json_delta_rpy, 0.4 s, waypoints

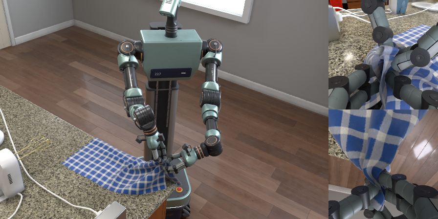R 662 -132 1039, 17 33 -93, -92 39 -3, 0, tips 0 -13 145, 12 1 147, -12 6 147. L 676 -116 1006, 8 -92 -37, -100 -9 0, 0, tips 0 10 146, 12 -8 149, -12 -5 147. Camera 1742 -362 2061, -81 17 -56, 17 98 6

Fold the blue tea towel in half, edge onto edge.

{"right": {"position": {"x": 0.3, "y": 0.3, "z": 0.0}, "grip": 0.41, "thumb": {"thumb_x": 0.0, "thumb_y": -23.4, "thumb_z": 0.1}, "index": {"index_x": 0.0, "index_y": 32.1, "index_z": 0.2}, "middle": {"middle_x": 0.0, "middle_y": 28.7, "middle_z": -0.3}}, "left": {"position": {"x": -0.2, "y": -0.1, "z": 0.0}, "rotation": {"roll": 0.0, "pitch": -0.1, "yaw": -0.1}, "thumb": {"thumb_x": 0.0, "thumb_y": -16.9, "thumb_z": -7.8}, "index": {"index_x": 0.0, "index_y": 15.2, "index_z": -7.0}, "middle": {"middle_x": 0.0, "middle_y": 12.4, "middle_z": -5.8}}}
